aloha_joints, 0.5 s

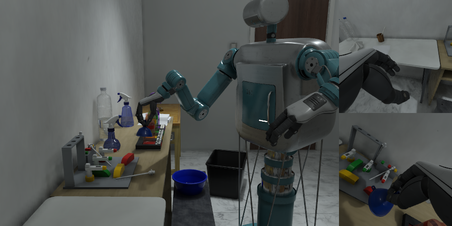R joints 42 13 -26 111 -6 -102 55, 574 -191 923, 20 7 -98, 84 -52 13, 0, tips 16 38 124, 21 49 124, 3 56 126. L joints 8 53 35 112 79 -85 25, 444 429 1008, 10 -52 -85, -98 -17 -1, 50, tips 15 -14 124, 24 -79 125, 6 -79 125. Torso joints 269. Base. Camera 995 956 1225, -41 -89 -21, -90 43 -2
[0.140, 0.926, 0.618, 1.946, 1.381, -1.491, 0.440, 0.52, 0.015, -0.014, 0.124, 0.024, -0.079, 0.125, 0.006, -0.079, 0.125, 0.730, 0.227, -0.457, 1.930, -0.112, -1.782, 0.967, 0.00, 0.016, 0.038, 0.124, 0.021, 0.049, 0.124, 0.003, 0.056, 0.126, 0.269, 0.000, 0.000, 0.000]

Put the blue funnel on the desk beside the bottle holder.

[0.140, 0.926, 0.617, 1.945, 1.381, -1.491, 0.439, 0.52, 0.015, -0.015, 0.125, 0.024, -0.079, 0.125, 0.006, -0.079, 0.125, 0.502, 0.290, -0.423, 1.996, -0.167, -1.851, 0.978, 0.00, 0.015, 0.046, 0.121, 0.021, 0.048, 0.123, 0.004, 0.048, 0.122, 0.268, 0.000, 0.000, 0.000]
